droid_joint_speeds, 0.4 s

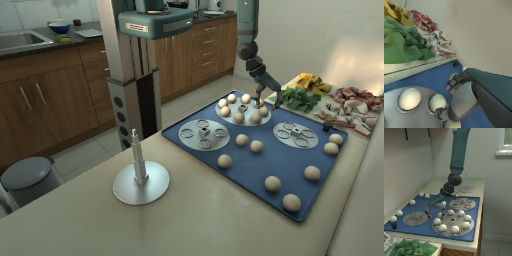R joints -6 57 113 -28 0, 570 66 59, 0 0 -100, 100 10 0, 49, tips 15 15 124, 21 79 126, 4 79 126. Torso joints 827. Base. Camera 701 -770 494, -40 70 -59, 85 52 3

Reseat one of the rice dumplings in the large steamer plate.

[0.00, 0.01, 0.00, -0.01, 0.00, 0.49, 0.000, 0.000, 0.000, 0.000, 0.000, 0.000, 0.000, 0.000, 0.000, 0.000, 0.000, 0.000, 0.000]
